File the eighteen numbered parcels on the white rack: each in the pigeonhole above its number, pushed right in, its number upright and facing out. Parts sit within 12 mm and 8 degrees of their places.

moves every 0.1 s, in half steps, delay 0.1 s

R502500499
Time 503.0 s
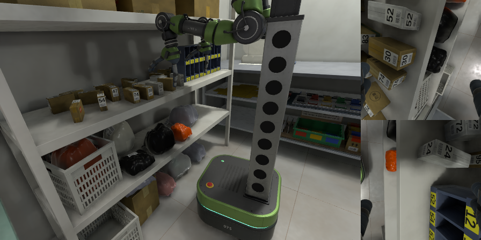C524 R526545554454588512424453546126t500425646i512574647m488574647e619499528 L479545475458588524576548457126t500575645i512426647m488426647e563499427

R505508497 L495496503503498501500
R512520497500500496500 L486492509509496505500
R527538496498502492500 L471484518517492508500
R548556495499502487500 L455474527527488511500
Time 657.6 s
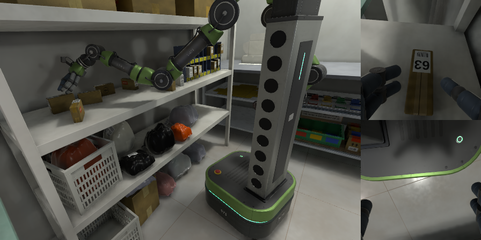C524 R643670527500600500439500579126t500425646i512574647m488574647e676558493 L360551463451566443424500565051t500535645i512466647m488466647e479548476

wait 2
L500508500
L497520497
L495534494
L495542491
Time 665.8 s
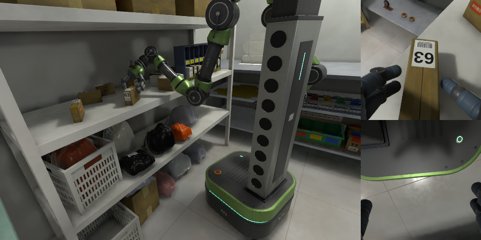C524 R643670527500600500439500579126t500425646i512574647m488574647e676558493 L438561478489567426401500515052t500535645i512467647m488466647e523574483

L502466509
L503450513
L504442517500502500500
L508448522499510498500
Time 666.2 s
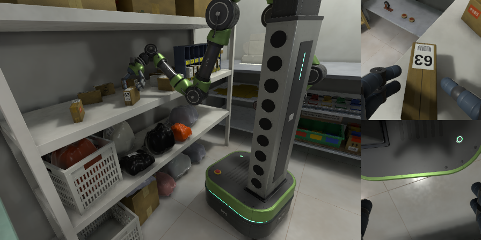C524 R643670527500600500439500579126t500425646i512574647m488574647e676558493 L438557480489567426401500515052t500535645i512467647m488466647e520573485

L512458532499522498500
L522468550498536494500
L530472569498550494500
L541478591496564493500
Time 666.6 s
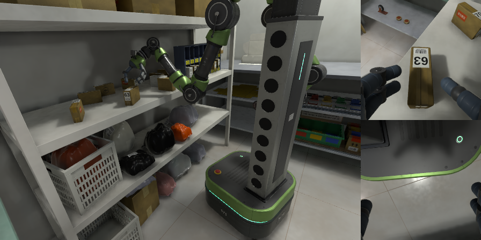C524 R643670527500600500439500579126t500425646i512574647m488574647e676558493 L439549485482566427403501525052t500535645i512467647m488466647e519572488

L550482607496572493500
L556488621495578491500
L558494627497580490500
L559498631497580490500
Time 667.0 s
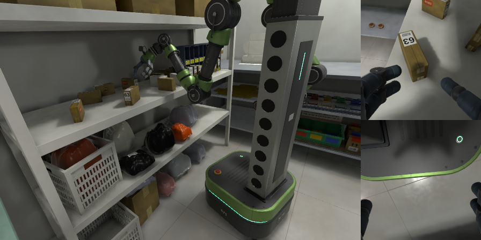C524 R643670527500600500439500579126t500425646i512574647m488574647e676558493 L446546502458566438420506560052t500535645i512467647m488466647e525573489

L562502631498580491500
L562502631496580493500
L562504628496578493500
L558504621498574494500
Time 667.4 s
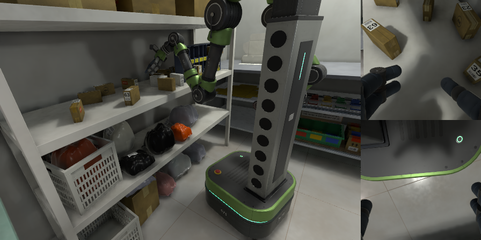C524 R643670527500600500439500579126t500425646i512574647m488574647e676558493 L456546525437567461456511589052t500535645i512467647m488466647e531574490

L555506611498568494500
L547506592499558496500
L540504574499548496500
L529502552500536497500
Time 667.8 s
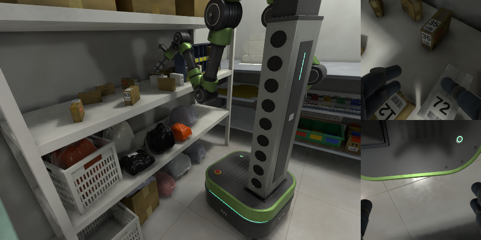C524 R643670527500600500439500579126t500425646i512574647m488574647e676558493 L465546545428568487496514599052t500535645i512467647m488466647e534575492

L520502536502526499500
L511502519502514499500
hold
hold
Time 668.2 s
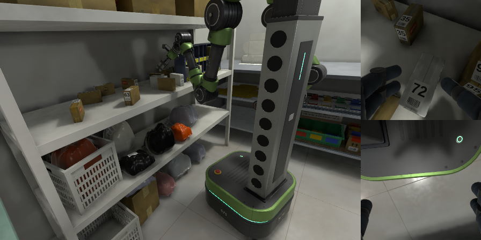C524 R643670527500600500439500579126t500425646i512574647m488574647e676558493 L469547552428569499512514598052t500535645i512467647m488466647e534575492

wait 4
L499500498
hold
hold
B500502500
B498506500
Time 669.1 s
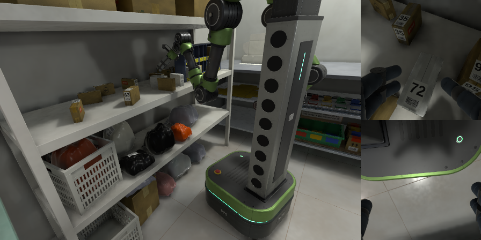C524 R643670527500600500439500579126t500425646i512574647m488574647e676558493 L469547553428570500513514598052t500535645i512467647m488466647e534575492

B497513500
B495521500
B493529499
B491535499
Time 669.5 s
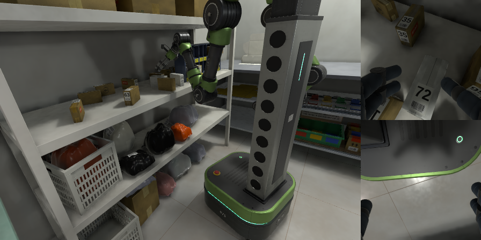C524 R640671523500600500439500579126t500425646i512574647m488574647e673558489 L466547550428569500513514598052t500535645i512467647m488466647e531575488

B489541499
B488547500
B487553499
B486558499
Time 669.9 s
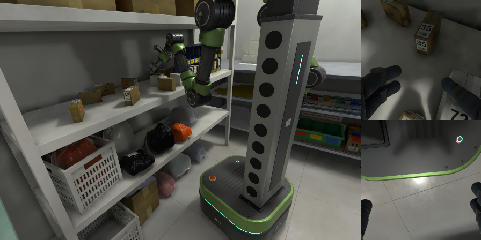C524 R630671510500600500439500579126t500425646i512574647m488574647e663558476 L456547536428569500514514598052t500535645i512467647m488466647e521575475

B484563499
B483566499
B483569499
B482572499
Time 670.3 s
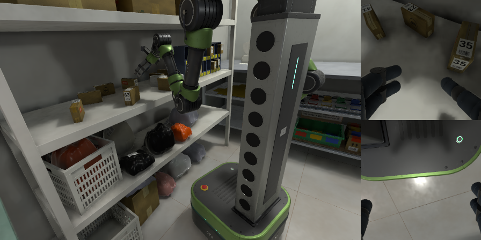C524 R614671489500600500439500580126t500425646i512574647m488574647e647558456 L440547516428569500514514598052t500535645i512467647m488466647e505575455

B482574499
B482574498
B482574498
B481574499
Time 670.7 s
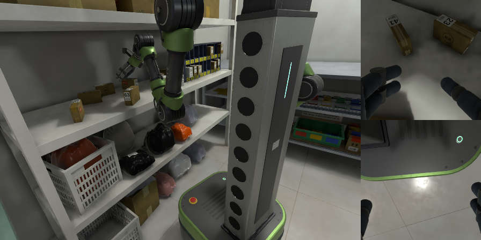C524 R597670468500600500440500580126t500425646i512574647m488574647e627558431 L423547496428569501514514598052t500535645i512467647m488466647e485575431

B481573499
B482571499
B483568499
B484564499
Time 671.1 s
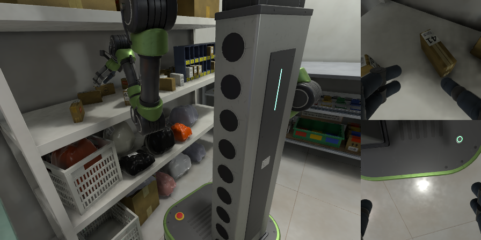C524 R578670444500600500440500580126t500425646i512574647m488574647e608558407 L404547472428570501515514598052t500535645i512467647m488466647e466575407

B485560499
B486556499
B487551499
B489545499
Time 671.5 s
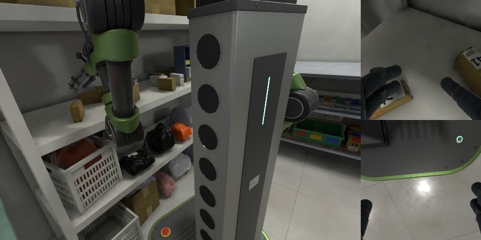C524 R561670423500600500440500580126t500425646i512574647m488574647e592558387 L387547452428570501515514598052t500535645i512467647m488466647e450575388

B491538499
B492531500
B494525500
B496518500
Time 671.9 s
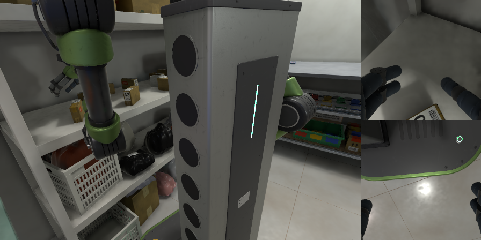C524 R548670408500600500440500580126t500425646i512574647m488574647e581558374 L374547436428570501515514598052t500535645i512467647m488466647e439575375

B498510500
hold
hold
hold
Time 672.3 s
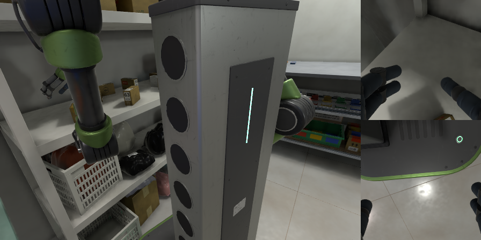C524 R545670404500600500440500580126t500425646i512574647m488574647e578558370 L371547432428570501515514598052t500535645i512467647m488466647e436575371

hold
hold
L505502509499506499500
L516502524497516497500
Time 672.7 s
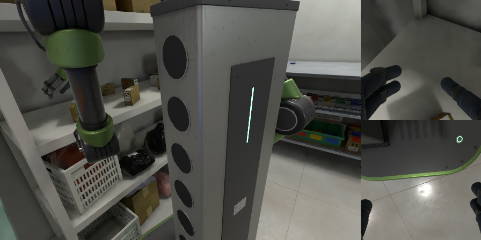C524 R545670404500600500440500580126t500425646i512574647m488574647e578558370 L372547433428570501515514598052t500535645i512467647m488466647e436575371

L533504540496530493500
L548504554496544490500
L567504564501558489500
L582502566504570489500
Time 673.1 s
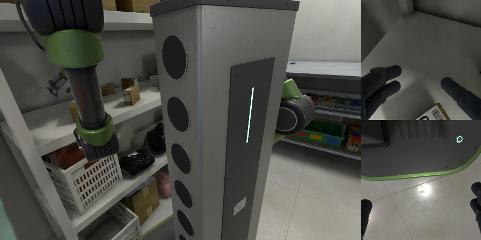C524 R545670404500600500440500580126t500425646i512574647m488574647e578558370 L376548439431572510529515594052t500535645i512467647m488466647e435574372

L594500564508576488500
L601498557508580488500
L609496551512582489500
L615496543516584491500
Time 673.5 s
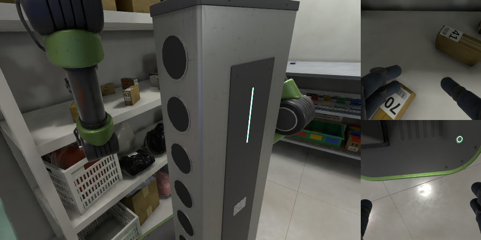C524 R545670404500600500440500580126t500425646i512574647m488574647e578558370 L391548451446575538566510575052t500535645i512467647m488466647e435574373

L623496533520584493500
L627496526523582493500
L626500519526578496500
L621504516526574499500
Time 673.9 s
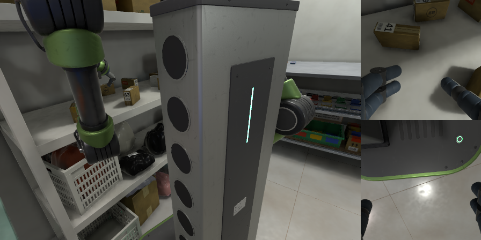C524 R545670404500600500440500580126t500425646i512574647m488574647e578558370 L411548458474572565593502536052t500535645i512467647m488466647e437575370

L603510513524564500500
L581516514521554500500
L555518510516540500500
L535516509511528501500
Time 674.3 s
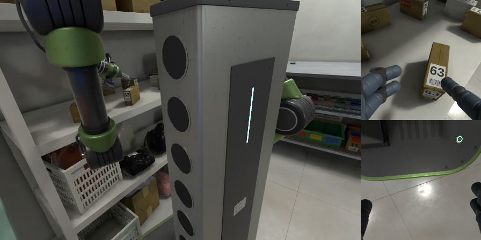C524 R545670404500600500440500580126t500425646i512574647m488574647e578558370 L429549461499563578600499502052t500535645i512467647m488466647e441576365

L518510505
hold
hold
hold
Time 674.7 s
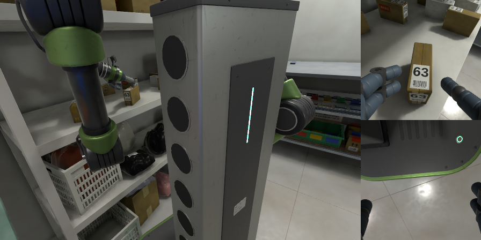C524 R545670404500600500440500580126t500425646i512574647m488574647e578558370 L435551462512558581599500486052t500535645i512467647m488466647e441577364

L499512501500502500500
L498526504500504500500
L499540508
L501546510
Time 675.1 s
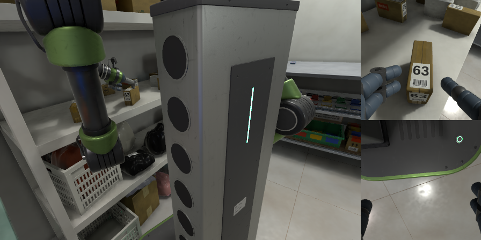C524 R545670404500600500440500580126t500425646i512574647m488574647e578558370 L435554463513558581599500485052t500535645i512467647m488466647e442577363

L502544511
L502538509
L500522506
L500510503
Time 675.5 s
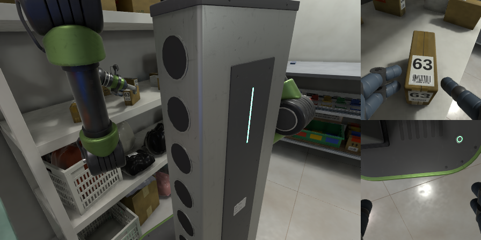C524 R545670404500600500440500580126t500425646i512574647m488574647e578558370 L435560465513558581599500484052t500535645i512467647m488466647e443577360

L500502500
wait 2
Lt500495500i500505500m500505500
hold
Li500505500m500505500
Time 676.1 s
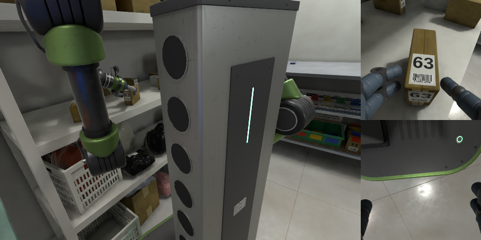C524 R545670404500600500440500580126t500425646i512574647m488574647e578558370 L435561465513558581599500484048t500533645i512468647m488468647e444578360

Lt500496500i500505500m500505500
Lt500496500i500505500m500506500
Lt500496500i500505500
Lt500499500i500505500m500506500
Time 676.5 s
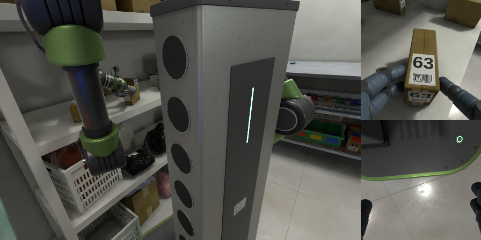C524 R545670404500600500440500580126t500425646i512574647m488574647e578558370 L435561465513558581599500484038t500529645i512474647m488473647e444578360

Lt500498499i500502499m500502499
Lt500494499i500504499m500505499
Lt500489497i500506498m500507498
Li500507498
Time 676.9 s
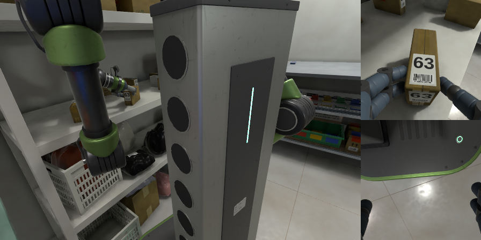C524 R545670404500600500440500580126t500425646i512574647m488574647e578558370 L435561465513558581599500484036t500528645i512475647m488475647e444578360

Lt500489497i500508498m500509498
Lt500490498
hold
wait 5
L501484501
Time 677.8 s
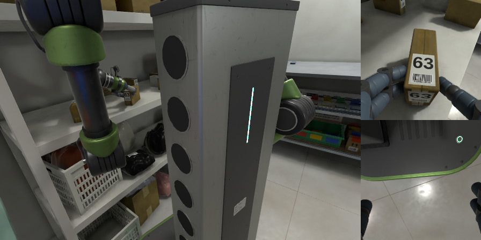C524 R545670404500600500440500580126t500425646i512574647m488574647e578558370 L435561465513558581599500484035t500527645i512475646m488475647e444578360

L501470501
L502456506500494500500
L502454511500484500500
L501448526501470501500
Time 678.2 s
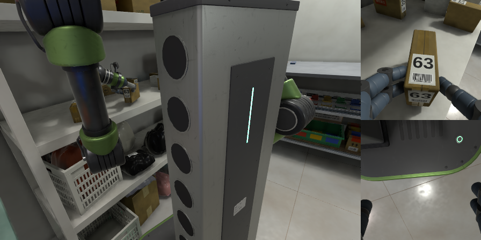C524 R545670404500600500440500580126t500425646i512574647m488574647e578558370 L435557466512558581599500486035t500527645i512475646m488475647e443577362

L503440540501458501500
L503426558504444502500
L504418571506434500500
L504414577510430502500
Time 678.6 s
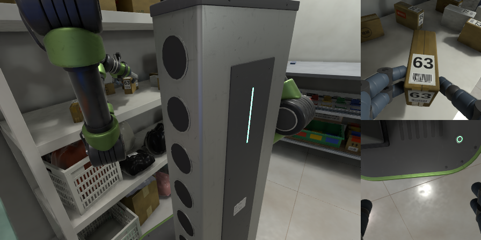C524 R545670404500600500440500580126t500425646i512574647m488574647e578558370 L435549471494558581600501506035t500527645i512475646m488475647e442576367

L504418577510434502500
L504428565513442502500
L502442554511452504500
L503458537510466502500
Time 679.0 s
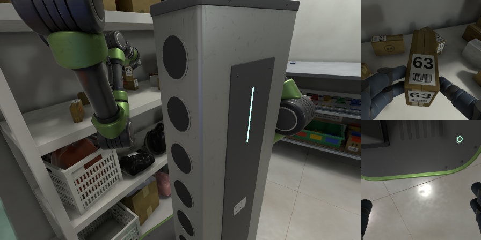C524 R545670404500600500440500580126t500425646i512574647m488574647e578558370 L435534485461553575588500547035t500527645i512475646m488475647e446572382

L501470526507476502500
hold
hold
hold
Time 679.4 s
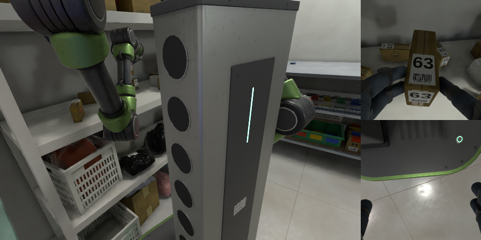C524 R545670404500600500440500580126t500425646i512574647m488574647e578558370 L435529490450550570581499558035t500527645i512475646m488475647e449570388

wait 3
L500498497
hold
hold
B501497497
B503489488
B506477475
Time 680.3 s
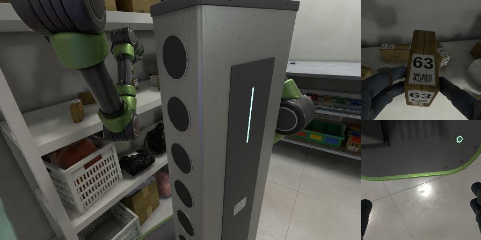C524 R545670404500600500441500580126t500425646i512574647m488574647e578558370 L435529490450550571581499558035t500527645i512475646m488475647e449570388

B509464461
B511453449
B512444440
B513437433
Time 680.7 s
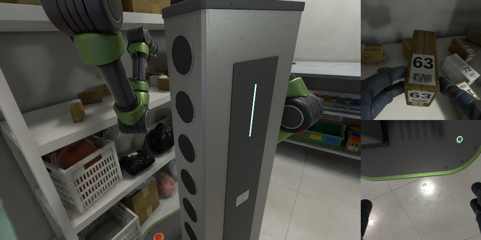C524 R558670410500600500449500586126t500425646i512574647m488574647e587558373 L456529506458550575587499550035t500527645i512475646m488475647e461570404

B514434429
B514433427
B514435429
B513439433
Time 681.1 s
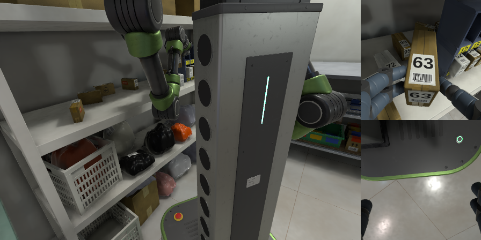C524 R581670418500600500464500593126t500425646i512574647m488574647e605558376 L498529531471550581594499534035t500527645i512475646m488475647e488570432

B512445440
B510454450
B508465461
B506477474
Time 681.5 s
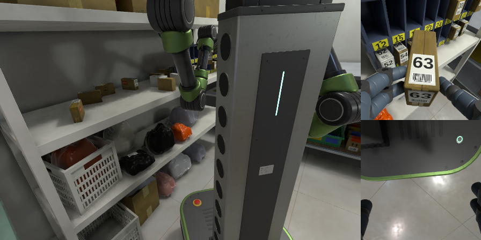C524 R607671422500600500482500598126t500425646i512574647m488574647e622558376 L546529548486550585599499516035t500527645i512475646m488475647e516570451

hold
hold
hold
hold
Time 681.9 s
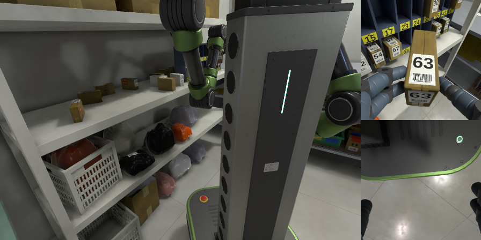C524 R615671422500600500488500599126t500425646i512574647m488574647e626558376 L562529551491550586599499510035t500527645i512475646m488475647e523570455

hold
hold
hold
hold
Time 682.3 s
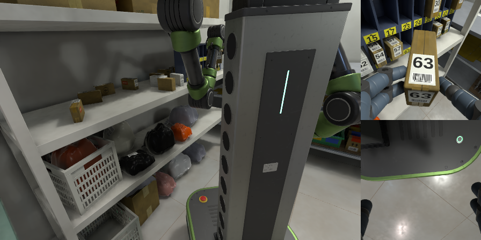C524 R615671422500600500488500599126t500425646i512574647m488574647e626558376 L561529551492550586599499510035t500527645i512475646m488475647e523570455

hold
L499504508498494499500
L504510520496488499500
L510522539494478500500
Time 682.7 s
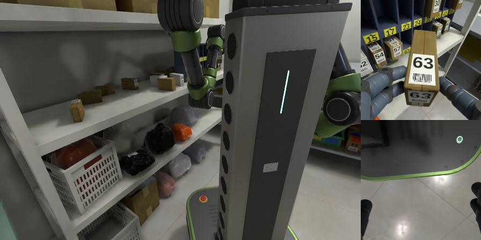C524 R615670422500600500488500599126t500425646i512574647m488574647e626558376 L561529551491550586599499511035t500527645i512475646m488475647e524569456

L514532558492468499500
L517542580492456499500
L521550594492448497500
L523556601494444498500
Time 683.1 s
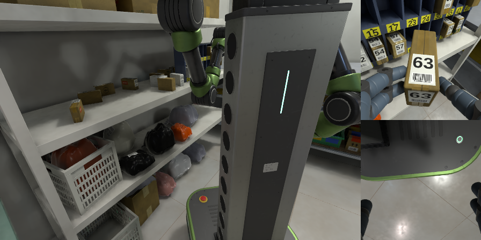C524 R615670422500600500488500599126t500425646i512574647m488574647e626558376 L563533558480554582597499524035t500527645i512475646m488475647e528566460

L522556603496442499500
L518552597498446499500
L511548591501450498500
L503540577503456499500
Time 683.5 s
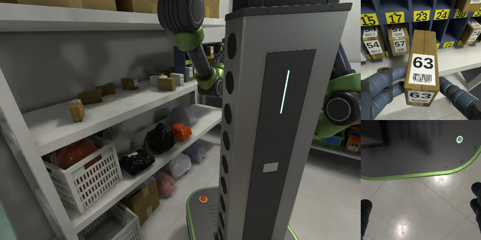C524 R615671422500600500488500599126t500425646i512574647m488574647e626558376 L566544577453558567582500557035t500527645i512475646m488475647e537558469

L497532564503462499500
L492520548502470501500
L491512533502478501500
L492504516
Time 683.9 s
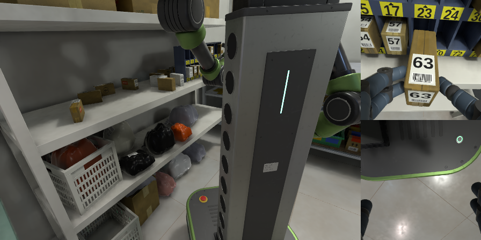C524 R615671422500600500488500599126t500425646i512574647m488574647e626558376 L566550589439557554566500575035t500527645i512475646m488475647e543547478

hold
hold
hold
L487500506
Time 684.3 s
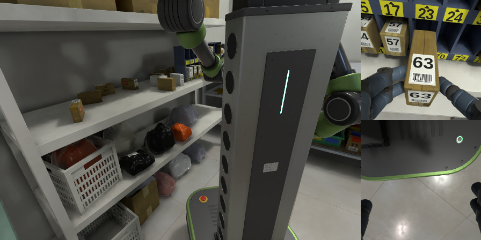C524 R615670422500600500488500599126t500425646i512574647m488574647e626558376 L565551591436557551562500578035t500527645i512475646m488475647e544545480

L478502514
L467504523
L462504525498498499500
L459502528
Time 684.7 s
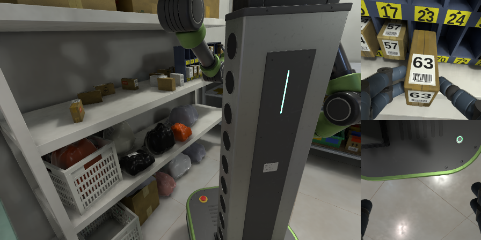C524 R615671422500600500488500599126t500425646i512574647m488574647e626558376 L562552594436557551562500578035t500527645i512475646m488475647e543545481

L461500529500500500500
L458500530
L458500530
L456502531
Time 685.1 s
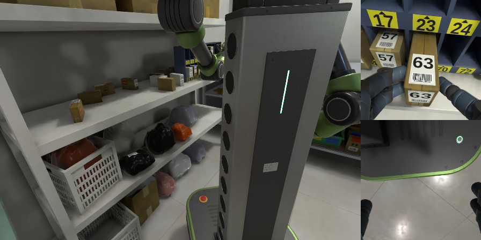C524 R615671422500600500488500599126t500425646i512574647m488574647e626558376 L555552599435557551562500579035t500527645i512475646m488475647e540544484

L456504531
L459506528
L467504523
L478502514
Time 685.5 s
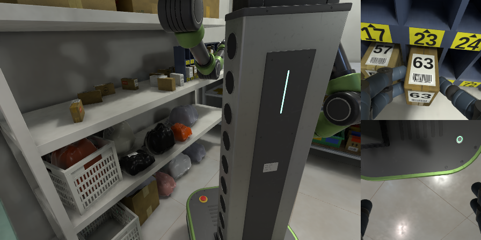C524 R615671422500600500488500599126t500425646i512574647m488574647e626558376 L548553605435557551562500579035t500527645i512475646m488475647e537542487

L487502506
hold
hold
hold
L498498499
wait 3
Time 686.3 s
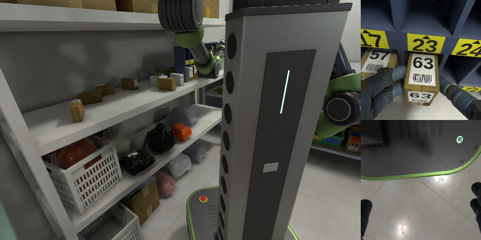C524 R615671422500600500488500599126t500425646i512574647m488574647e626558376 L547553606435557551562500579035t500527645i512475646m488475647e536542488

hold
hold
hold
hold
hold
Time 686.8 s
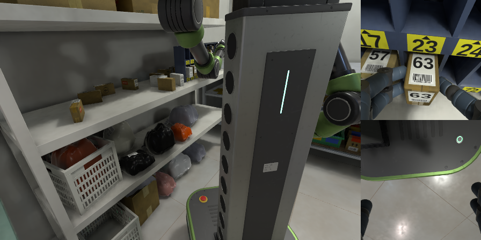C524 R615670422500600500488500599126t500425646i512574647m488574647e626558376 L547553606435557551562500579035t500527645i512475646m488475647e536542488

Lt500492498i500507498m500507498
Lt500497499i500503499m500503499
Lt500501500i500499500m500499500
Lt500502500i500498500m500498500
Lt500503500i500497500m500497500
Lt500503500i500497500m500497500
Li500497500
Lt500501500i500497500
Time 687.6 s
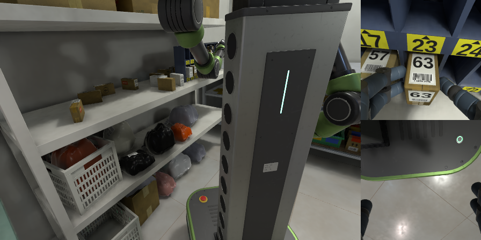C524 R615671422500600500488500599126t500425646i512574647m488574647e626558376 L547553606435557551562500579040t500530645i512473646m488472647e536542488

L499498497t500499500i500497500
L505500491t500499500i500497500
L515502482
L529502472
